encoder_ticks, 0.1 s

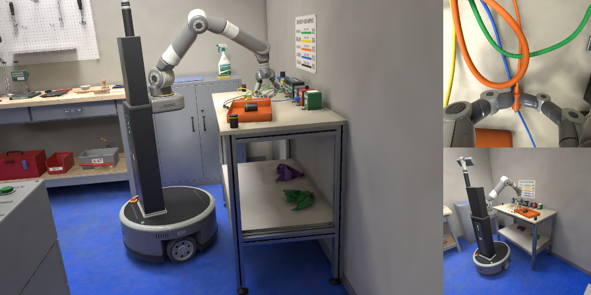R joints 53 39 44 94 -50 64 4, 623 -219 881, 9 -3 -100, 94 -33 9, 6, tips 0 -16 158, 30 126 156, 0 13 161, -30 127 155. Torso joints 661. Base. Camera -406 -2128 1274, 33 89 -30, 93 -37 -8
2645,2493,2545,3120,1478,2772,2098,6,0,-16,158,30,126,156,0,13,161,-30,127,155,661,0,0,2048

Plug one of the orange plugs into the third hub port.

2672,2454,2561,3164,1495,2705,2134,0,0,3,146,30,125,156,0,-18,138,-30,127,155,661,0,0,2048
